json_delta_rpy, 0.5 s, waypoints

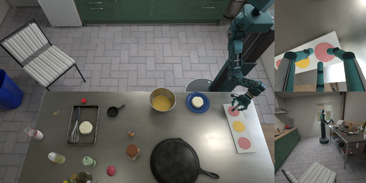R 63 487 973, 15 12 -98, -75 -63 -19, 45, tips 0 -31 153, 27 15 153, -27 15 153. Base. Camera 795 1065 2306, 3 -48 -88, -100 -2 -2

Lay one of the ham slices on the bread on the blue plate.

{"arm": {"position": {"x": -18.1, "y": -7.4, "z": -25.2}, "rotation": {"roll": -4.0, "pitch": 5.2, "yaw": -0.2}, "grip": 0.31, "thumb": {"thumb_x": 0.0, "thumb_y": -0.2, "thumb_z": 0.1}, "index": {"index_x": 0.2, "index_y": 0.4, "index_z": 0.1}, "middle": {"middle_x": -0.2, "middle_y": 0.0, "middle_z": 0.1}}, "base": {"forward": 0.1, "left": 0.0, "turn_left": 0.0}}
